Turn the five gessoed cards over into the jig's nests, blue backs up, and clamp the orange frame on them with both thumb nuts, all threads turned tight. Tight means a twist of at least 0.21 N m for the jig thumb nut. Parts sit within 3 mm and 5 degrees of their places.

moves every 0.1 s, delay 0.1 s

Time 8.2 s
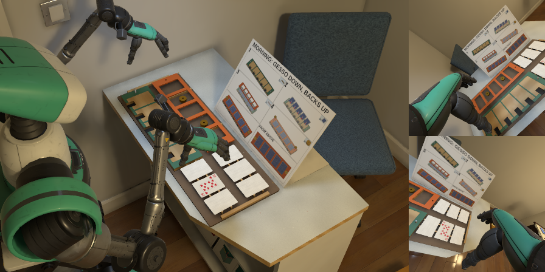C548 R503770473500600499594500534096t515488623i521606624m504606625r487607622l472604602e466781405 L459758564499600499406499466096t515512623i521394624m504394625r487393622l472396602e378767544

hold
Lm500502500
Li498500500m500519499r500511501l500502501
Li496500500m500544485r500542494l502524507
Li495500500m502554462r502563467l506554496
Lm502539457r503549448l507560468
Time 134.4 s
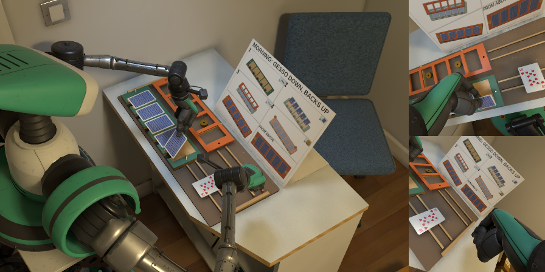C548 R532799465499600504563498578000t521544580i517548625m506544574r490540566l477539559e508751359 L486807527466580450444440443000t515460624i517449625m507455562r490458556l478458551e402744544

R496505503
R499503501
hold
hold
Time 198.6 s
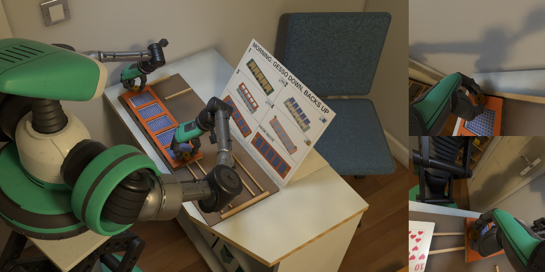C548 R491819516500600500400500497021t514529624i523565625m506564625r490540564l479539557e514761436 L442819596500600500593500464020t515472624i524436626m506437625r490460564l479461557e393747545

R499500499500556500500t502511498r500500497l501501498 L499500499499555500500t501490498i499507498r500500497l501499498
R500500499501556500500t502512497i499495499m499493498r500500497l500500498 L500500499499555500500t500489497i498508497m500505498r500500497l500500498
R500500499501555501500l500500498 L499500498499555500500t500488497i498509497l500500498
R499500499502554501500r500501497l500500498 L499500498500554499500r500499497l500500498e455485497
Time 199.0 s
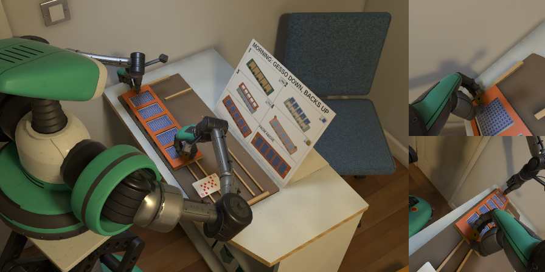C548 R491819516501600499432502573020t514529624i523565625m506564625r490540560l479540554e519765418 L442819596499600500536500407020t516472624i524436626m506437625r490460560l479461554e373742548

R499500499501554500500l500501498 L499500498500554499500m500506498l500499498
R499500500501554500500 L500500499499554499500
R499500500501554500500 L500500499499553499500r499499499l500499499e478485497
R499499501501546500500r499501499l500501499 L500500499500545498500
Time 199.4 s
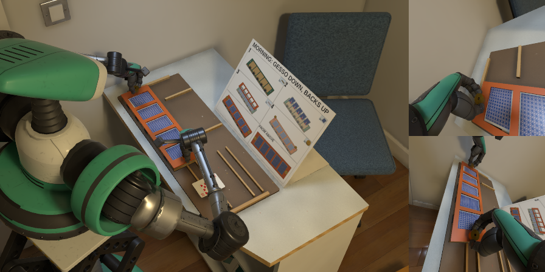C548 R491820515500600499499501600020t514529624i524565625m506563625r490541557l479540552e515771410 L441819596498600500463499407020t515471624i524436626m506437625r491459557l479460552e357737547

R500499501501537499500 L500500500500536498500
R500499501500531499500 L500500500499530499500m500507497r500498499l500499500
R500499501500530499500t503513497m500495498r500502499 L500500501500529500500
R500500501500530499500 L500500501500528500500
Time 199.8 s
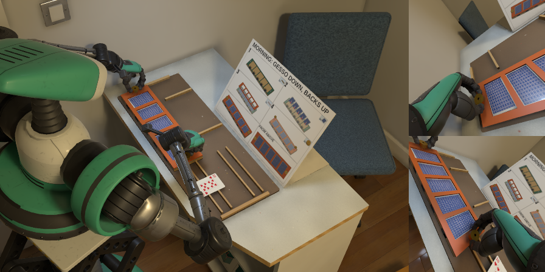C548 R491820515500600500551500586020t514528624i523564625m505563625r490542556l478541551e506779413 L441819596499600500420499440020t514471624i524436626m506437625r490458556l478459551e354733546

R500500501500527499500 L500499501500526499500
R500499501500517500500 L500499501500517499500t501491497i499508497m500505498
Lt501492498i499507498m500504499
hold
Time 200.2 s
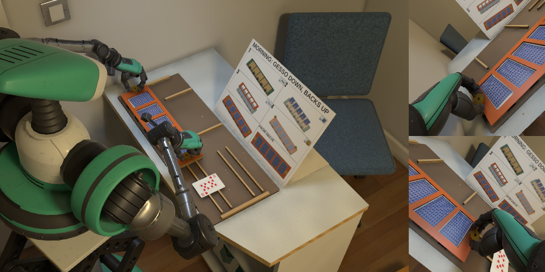C548 R491820515500600501577500564020t514528624i523564625m506563625r490543556l478541551e498783418 L441819596500600500405500470020t515472624i524437626m506437625r490457556l478458551e356735547

Lm500503499
Rt503512497 Li499506498
R499500500500503499500t501506499i500498499m500498499 L500499500500502500500t500496499i499503499m500501499
R499500500500506500500t500499500i500501500m500501500 L500499501500506500500t500501500i499500500m500499500
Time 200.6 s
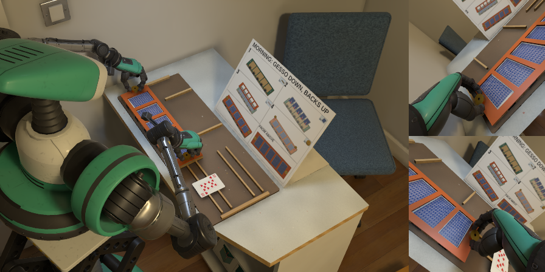C548 R491820515500600500578500563020t514528624i523564625m506563625r490543556l478541551e498783418 L441819596500600500404500471020t515473624i524437626m506437625r490457556l478458551e356735547

R500500500500499500500 L500499500500500500500i500499500
R500500500499486500500t501498500i500502500m500501500e513493493 L499500499500486500500t500502500i500499500m500498500
R500500500499475500500t501498500i500502500m500502500 L499500498500475500500t499502500i500498500m500497500
R500499500500471500500t500497500i500504500m500503500 L500500498500472500500t500503500i500497500m500497500
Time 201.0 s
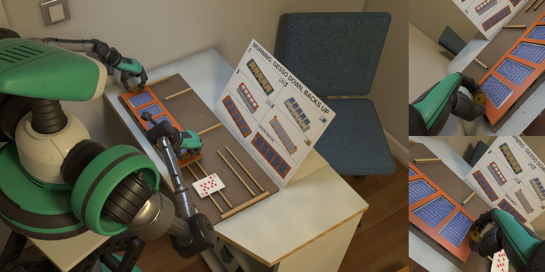C548 R491820515500600500578499563023t514526624i524565625m506565625r490543556l478541551e499783418 L441819596500600500404500472024t515474624i524435626m506436625r490457556l478458551e355734547

R500499500500471500500t500497500m500504500 L500500498499472500500i500494499m500495500r500500503l500501503
R500499501500472500500t500498500m500504500r500498502l500499501 L500500498499472500500t500501500i500496500r500501504
R500500501500468501500i500501500r500499504l500499503 L500500499500467500500r500502507l501503504
R500500500500461501500t501500500m501501500r500497504l501498506 L501499499500460500500r500501504l501501504
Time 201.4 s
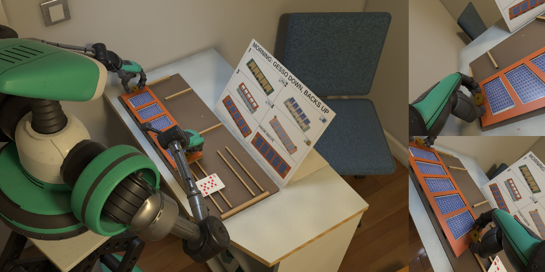C548 R491819516501600500544500590031t514523624i524569625m506569625r490543556l478541551e507778413 L441819595500600499424499434032t515477624i524429625m506430625r490457559l478459553e354732546

R501500500500454501500r500499506 L502499499500454500500i499501500r500500503l501501504
R500500500500450501500r500500504l500500503 L502499499500450501500r500500502e526510506
R501500501500448501500r500500504l500500503 L501500500501447501500l500500502
R501499501500446501500l500500502 L501500501501446501500r500500502
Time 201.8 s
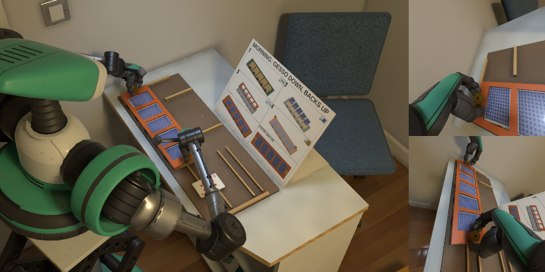C548 R491820516501600499495501600032t515523624i524570625m506570625r490540562l479539557e516770411 L441819595501600499466499406033t515477624i524429626m506430625r490459563l479461558e359736547

R500499501500446501500r500500502 L501501501500445501500r500501501e546513503
R499499500500445501500l501500501 L501500500499444501500r500501501
R499499500499443501500r500500501 L501499500499443501500
R499499500499442501500 L501500500499443501500
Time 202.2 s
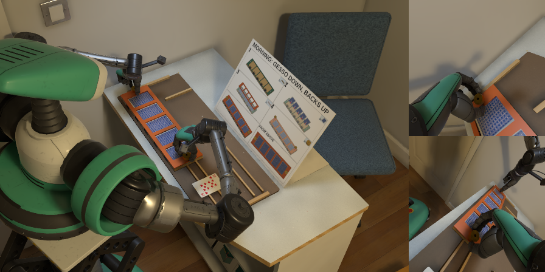C548 R491820516501600499423501564032t515523624i524570625m507570625r490540565l479539559e519763421 L442819596501600501548500412032t515477624i523430626m506430625r490459565l479461559e376741549

R498499500499443501500 L501501500499444501500e556510489
R499499499499452501500 L501501499499452501500
R499498499499462500500 L501499499499462501500
R499499499499478500500 L499500499499478500500
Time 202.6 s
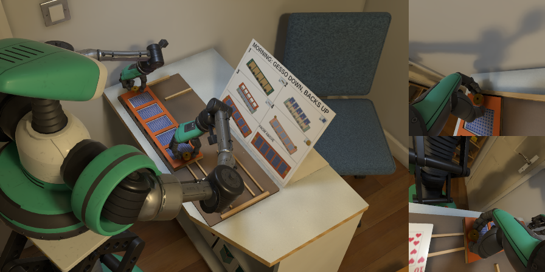C548 R491819516500600500400500495032t515523624i524570625m507570625r490540566l479539560e514759440 L442819596500600500595500468032t515477624i523430626m506430625r490460566l479461559e396745545

R499499499500490500500 L499499499500491500500
R500500499
hold
hold
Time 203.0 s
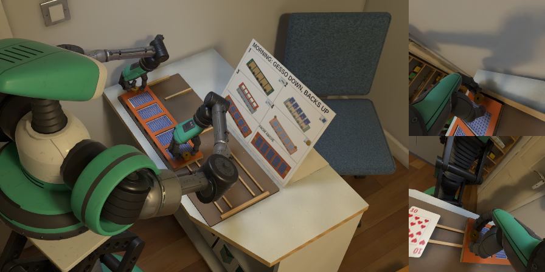C548 R490819516500600500403500475032t515523624i524570625m507570625r490540566l479539560e511757445 L442819595500600500599500488032t515477624i523430626m506430625r490460566l479461559e402746543

R501500500t500505500i500496500m500495500 L500500499t500495500i500506500m500505500
R501500499499501500500 L499500498
R501500499t500505500i500496500m500494500 L498500498t500495500i500507500m500505500
Rt500499500i500496500m500494500 Lt500496500i500501499m500506500
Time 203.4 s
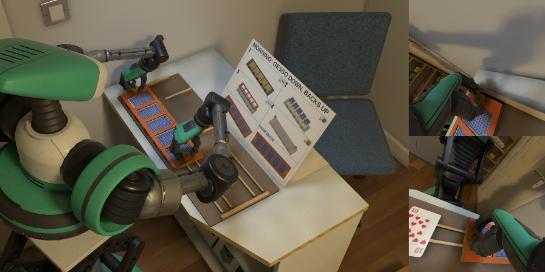C548 R491819516500600499403500475025t515526625i524566625m507566626r490540566l479539560e511757445 L441819595500600500599500487024t515473624i524434626m506434626r490460566l479461559e402746543

Rt500499500i500496500m500494500 Lt500501500
R500500500501502500500t500502500i500500499m500499499 L500500499500502500500t500497499i500505499m500501499
R501500500501512500500t501508498i500499499m500498498r500500499l500500499 L500500499500512500500t500492498i499508499m500502498r500500499l500500499
R501500500500524500500t501513497i499497499m499496498r500500497l500500497 L500500500500525500500t500490498m500503498r500500497l501500497
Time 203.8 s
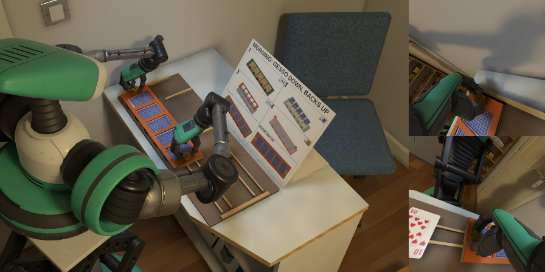C548 R491819516500600500403500477023t515526625i524565625m507563626r490540566l479539560e511757445 L441819595500600500599500485022t515473624i524435626m507436626r490460566l479461559e401746543

R500500499500538500500t501514497i499494499m499493498 L500500500500539500500
R499500499500549500500t502511498r500500497l501500497e519511453 L500500499500549500500i499507498r500500497l501499497e455489512
R499500498501555500500t502510498i499495499m500495498r500500497 L500500499500554500500t501491498m499504499r500500497
R500500498501555500500t502511497l501501498 L500500499500555500500t501489497i499508498m499505498l500500498
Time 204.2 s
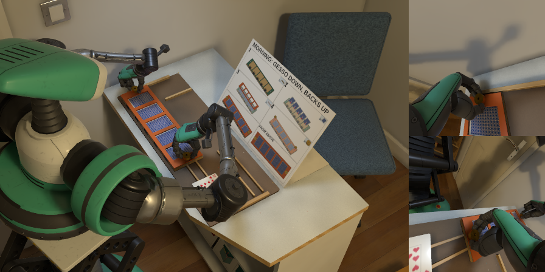C548 R491820516501600499405501532020t514528624i524564625m506563626r490540562l479539556e516761432 L441819595499600500576501435021t515471624i524435626m507436625r490460562l479460556e388744547

R500500498501554500500t503513496m500494497r500500497l500500498 L500500499499554499500t501488497i499509498r500500497l500500498
R499500499500553500500i499495498l500500498 L500500499499553499500m500505498l500500498e454485500
R498500499501553500500t503512497i499494498r500501497l500500498 L500500499500553499500r500499497l500499498
R498500499501553500500l500501498 L500500499500553499500l500499498
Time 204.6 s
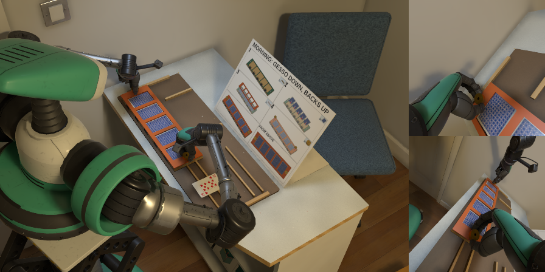C548 R491820516501600499445501583020t514529624i524565625m506563625r490540559l479539554e520764415 L441819595499600500520500402020t516471624i524436626m506436625r490460559l479460553e369739549

R499499499501554500500 L500500499500554499500i498509497
R499499500500554499500m500494498r499501499l500501499 L500500499499554499500m500506498r499499499l500499499e477485496
R500499501500547499500 L500500499500546499500
R500499501501538499500 L500499500500536498500
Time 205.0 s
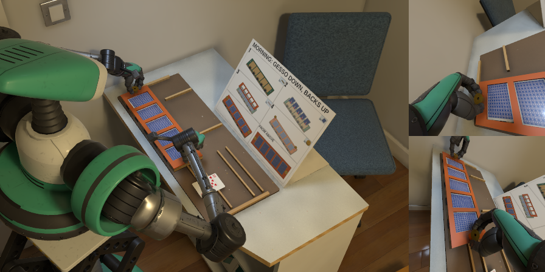C548 R491820515499600499523501597020t514528624i524564625m506563625r490541557l479541552e515771410 L441819595499600500441499419020t515471624i524436626m506436625r490458557l478459551e356734547

R500499501501531499500i499495499r500501499l500501499 L500499500500529499500r500499499
R499499500500528499500 L500499501500527499500
R499499501499528499500 L500499502500527500500
R500499501499528499500 L500499502500527500500t501492498i499507498m501504499r500499499
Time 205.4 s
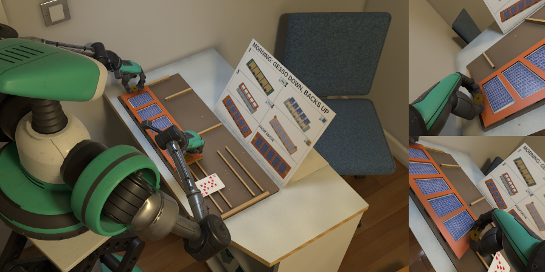C548 R491820515499600500562500579020t514528624i523564625m506563625r490542556l478542551e506779414 L441820595499600500413500450020t515471624i524436626m506436625r490458556l478458551e354731547

R500499501500521499500 L501499502500521499500
R499499500500511499500 L501499501500511499500
Lm500503499
hold
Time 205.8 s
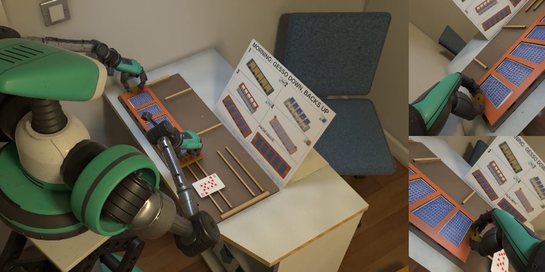C548 R491820515500600500578500562020t514528624i523564625m506563625r490542556l478542551e500782419 L441819596500600500404500471020t516472624i524436626m507437625r490457556l478458551e356734547

Rt503509498i500497499m500496498r500501499
Rt502506499m500497499r500501500 L500499500500501500500t500493498i499504499m500502499
R500499501500504500500t500502500i500499500m500499500r500500501 L500499500500505500500t500498500i500501500m500501500
Rt500499500i499500500m500501500r500499500 Lt500501500i500499500m500499500
R500500500499493500500t500499500i499501500 L500499499500493500500t500501500i500499500m500498500
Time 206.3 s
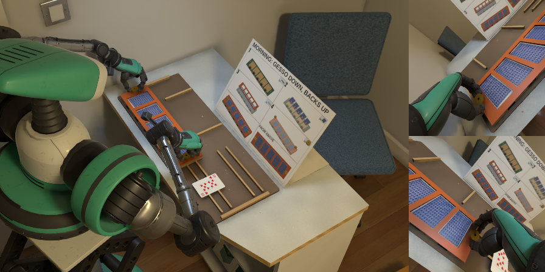C548 R491820515500600500580500561022t514527625i524565625m506563626r490543556l478542551e500782420 L441819596500600500403500474021t516473624i524436626m506436625r490457556l478458551e356734547

R500500500499480500500t501499500i500503500m500502500 L499500499500480500500t500502500i500498500m500498500e497487501
R501500500500473500500t501498500i500503500m500502500 L499500498500473500500t500502500i500497500m500497500
R501499500501472500500t500496500i500504500m500506500r500499502l500499501 L499500498500472500500t500504500i500494500m500495500r500501502l500501501
R500500499500473500500t500497499i500503500r500497503l501497503 L500500498499473500500t499502500i500496500r500502504l500501504
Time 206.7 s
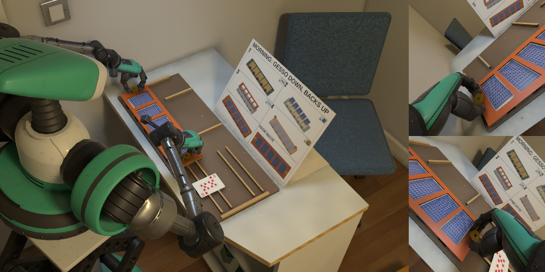C548 R491820515500600499566500575026t514525625i523567625m506566626r490542556l478542551e503780417 L441819596499600500411500455026t516475625i524433626m506434626r490457556l478458551e355730547

R500500500500472500500t501499500r500499506l500499504e521486489 L500499499499472500500r500501503l500501503
R500500501500466501500l500499503 L499500499500466500500r500501506l501501505
R501500500500459501500t501501500r500500503l501500505 L500500500501459500500l500500503
R501499500500453501500t500501500r500500502l501499504 L501499500501453500500r500500504l500500503
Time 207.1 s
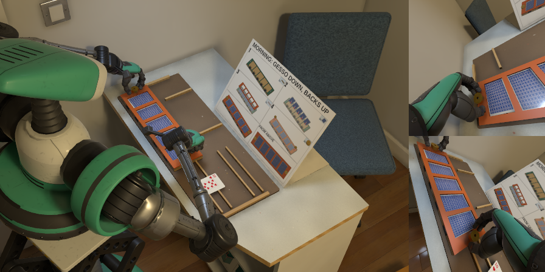C548 R491820516501600499530501595033t515522625i523570625m506571626r490540561l478540555e511775412 L440820595500600499436499423033t515477625i524429626m506429625r490459560l478460555e355731547

R501500500500450501500r500500502l501500504 L501499499500450500500i500501500r500500502
R501500500500449501500r500500502l500500502 L500500499500449501500r500500502e534510506
R501500500500449501500r500500502 L500501500500448501500l501500501
R500499501500448501500r500500502 L501500500499447501500r500501501
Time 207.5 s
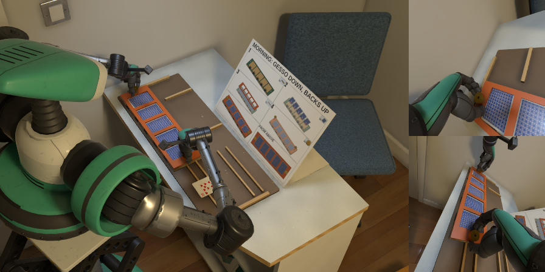C548 R491820516501600499473501596032t515523624i523570625m506571626r490540564l479539559e520765413 L440819595501600500488500401032t515477625i524429626m506429625r490459564l478460558e363735548

R500499501500446501500 L501501499499446501500
R499499500499444501500 L501500499499444501500l500501501e551513498
R499499500499442501500 L501500500499443501500
R498499500499443501500 L501499500499444501500
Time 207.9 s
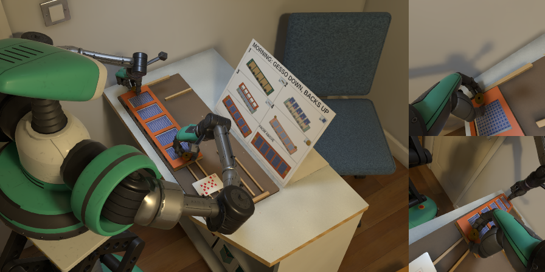C548 R491820516501600500411501546032t515523625i523570625m506571626r490540566l479539560e519761426 L441819595501600500565500424032t515477625i524430626m506429625r490460566l479460559e380741549

R499498500499452501500 L501500499499452501500
R499499499499463500500 L500501499499464501500
R500499499499479500500 L500500499500480500500
L500499499500492500500
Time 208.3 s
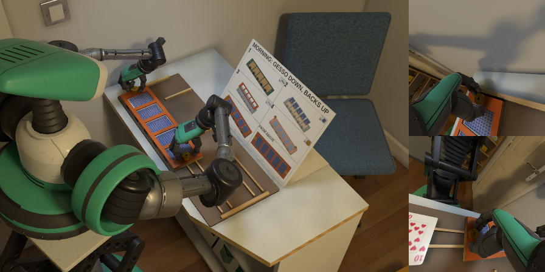C548 R491820516500600500402500482032t515523625i523570625m506571626r490540566l479539560e513757443 L441819595500600500598500480032t515477625i524430626m506429625r490460566l478461559e399745545

R500500499
hold
hold
hold
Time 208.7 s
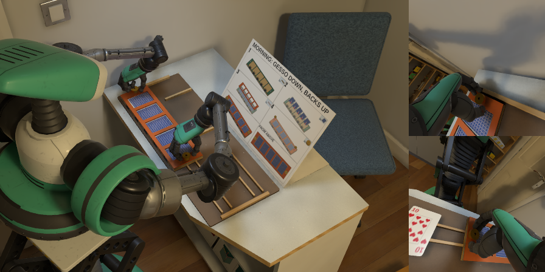C548 R491819516500600500403500475032t515523625i523570625m506571626r490540566l479539560e512757445 L441819595500600500599500487032t515477625i524430626m506429625r490460566l478461559e401745544

R499500499t500503500i500498500m500496500 Lt500496500i500505500m500503500
Rt500505500i500495500m500494500 L500500500t500494500i500507500m500505500
R499500499t500505500m500494500 Lt500494500i500508500m500505500
Rt500505500i500495500m500494500 Lt500494500i500503499m500506500
Rt500500499i501500500m500494500 Lt500500499m500506500
